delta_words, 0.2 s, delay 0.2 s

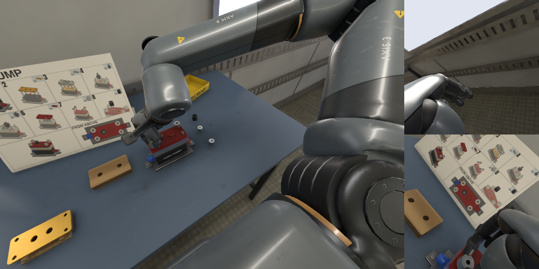R -145 342 280, 1 100 0, -74 1 67, 6, tips 16 31 123, 25 61 124, 6 45 64, -14 43 57. L -620 274 -150, -1 100 0, 97 1 -23, 96, tips 17 13 122, 29 -106 123, 6 -107 125, -18 -107 121. Base. Camera 1285, 0 74 67, 100 0 0

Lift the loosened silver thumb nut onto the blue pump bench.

R left 1 up 7 away 1 ccw 12 tipleft 1 close 6t505520493i498481492m500500500r500500500 L right 0 tipaway 0 B500500500
